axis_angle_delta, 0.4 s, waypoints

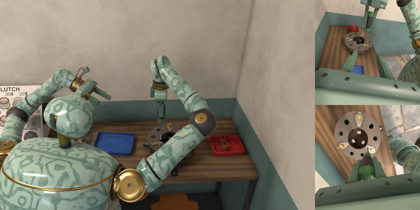R 507 -242 269, 0 -3 -100, -98 -18 1, 29. L 494 9 285, 0 -91 -42, -100 0 0, 52. Base. Camera -515 -482 991, 81 21 -55, 26 -97 2

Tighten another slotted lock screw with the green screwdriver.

right position: -0.1 0.0 0.4; rotation: 0.02 0.00 1.00 29.5; gripper: 0.0
left position: 0.0 0.0 0.0; rotation: -0.91 -0.33 -0.25 0.1
base: 0.0 0.0 0.0
